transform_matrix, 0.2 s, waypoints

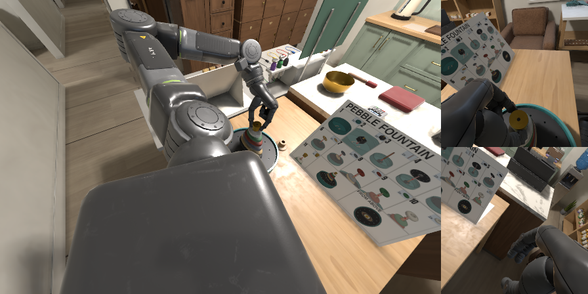R 349 -299 304, -4 13 -99, 94 33 0, 30, tips 15 24 124, 24 69 125, 6 70 125, -10 40 66, -22 40 60. L 225 369 218, -30 -36 -88, -75 66 -1, 12, tips 15 -26 124, 16 -61 126, 7 -45 63, -10 -43 56, -22 -42 51. Base. Head 75 56. Camera 7 69 606, 15 53 -83, 96 -26 0
right matrix: -0.331 0.943 -0.043 0.349 0.933 0.333 0.134 -0.299 0.140 0.004 -0.990 0.304; gripper: 0.030; thumb: 0.015 0.024 0.124; index: 0.024 0.069 0.125; middle: 0.006 0.070 0.125; ring: -0.010 0.040 0.066; little: -0.022 0.040 0.060
left matrix: -0.591 -0.747 -0.305 0.225 -0.654 0.665 -0.362 0.369 0.473 -0.014 -0.881 0.218; gripper: 0.012; thumb: 0.015 -0.026 0.124; index: 0.016 -0.061 0.126; middle: 0.007 -0.045 0.063; ring: -0.010 -0.043 0.056; little: -0.022 -0.042 0.051
base: 0.000 0.000 0.000
head: 1.305 0.983

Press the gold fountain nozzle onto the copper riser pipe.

right matrix: -0.331 0.943 -0.045 0.349 0.933 0.334 0.134 -0.299 0.141 0.002 -0.990 0.304; thumb: 0.015 0.023 0.124; ring: -0.010 0.040 0.065; little: -0.022 0.040 0.059
left matrix: -0.591 -0.747 -0.305 0.225 -0.654 0.665 -0.360 0.369 0.472 -0.014 -0.881 0.218; gripper: 0.014; thumb: 0.016 -0.025 0.123; index: 0.015 -0.064 0.125; ring: -0.011 -0.043 0.056; little: -0.021 -0.042 0.050
